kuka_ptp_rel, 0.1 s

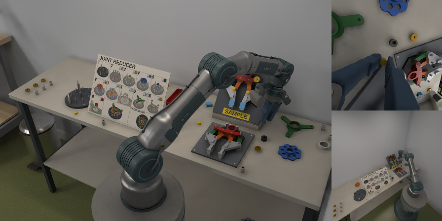R joints 13 52 63 2 78 -83, 661 -143 925, -22 8 -97, -91 35 23, 16. Torso joints 143. Base. Camera -538 -680 1911, 59 56 -59, 66 -75 -5

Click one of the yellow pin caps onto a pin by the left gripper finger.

PTP_REL {A1 -0.16, A2 -3.41, A3 5.24, A4 1.08, A5 -2.06, A6 4.12}
GRIP(11.6)
